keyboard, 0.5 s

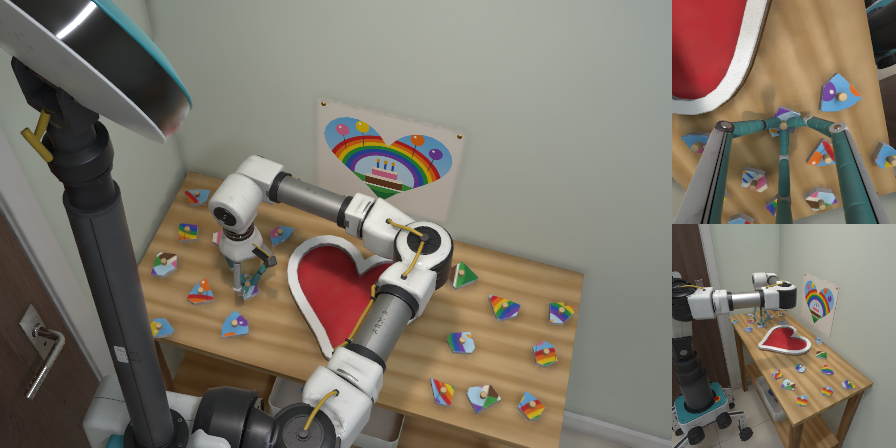R -161 1447 844, 0 100 0, -94 0 -33, 10, tips 0 -12 199, 9 6 199, -10 6 199. Base. Camera 1472, 2 82 57, 100 -2 0

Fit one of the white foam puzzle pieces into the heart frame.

> d1 r16 x10 thumb 0 7 -3 index -10 -5 -5 middle 10 -6 -5
